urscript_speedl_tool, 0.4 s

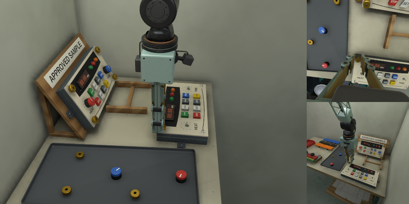R 17 540 704, 0 100 0, 12 0 99, 27. Base. Camera 604, 0 56 83, 100 0 0

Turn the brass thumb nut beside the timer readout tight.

speedl(in_tool([-0.002, 0.030, 0.000, 0.00, 0.00, 0.00]), a=5)
rq_move(218)
set_base([-0.001, 0.000, 0.003])
